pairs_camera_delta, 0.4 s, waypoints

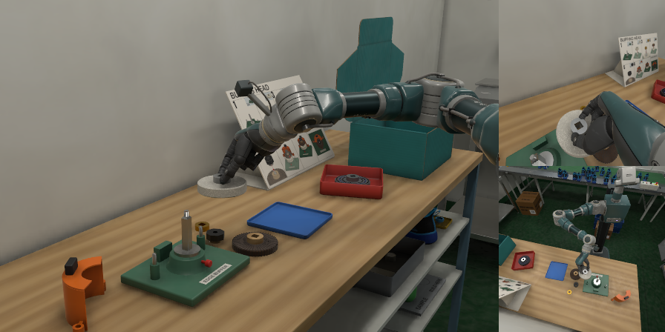R -52 16 1149, -57 81 14, -17 -28 94, 16, tips 15 24 124, 15 66 125, 7 45 62, -10 43 56, -22 41 51. Base. Camera 538, 1 -96 -29

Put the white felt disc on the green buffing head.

position x=-65 y=+28 z=-76 grip=-15 thumb thumb_x=+1 thumb_y=+17 thumb_z=-4 index index_x=+3 index_y=-16 index_z=-5 middle middle_x=+0 middle_y=+0 middle_z=+0 ring ring_x=+0 ring_y=+0 ring_z=+0 little little_x=+0 little_y=+0 little_z=+0 | base forward=+0 left=+0 turn_left=+0.0
